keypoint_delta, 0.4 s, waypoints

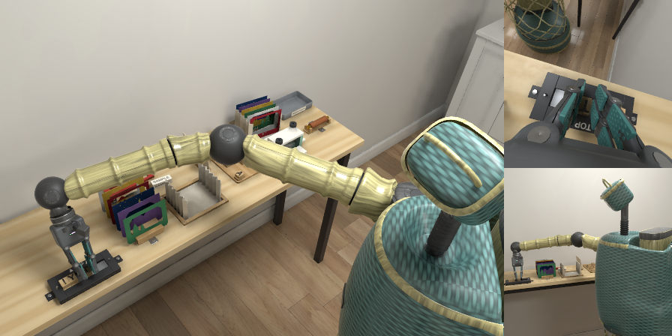R -392 1131 792, 33 86 -39, -76 -1 -65, 21. Base. Camera 1179, 4 68 73, 100 -6 0

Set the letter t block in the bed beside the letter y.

R500500500511501510488500491
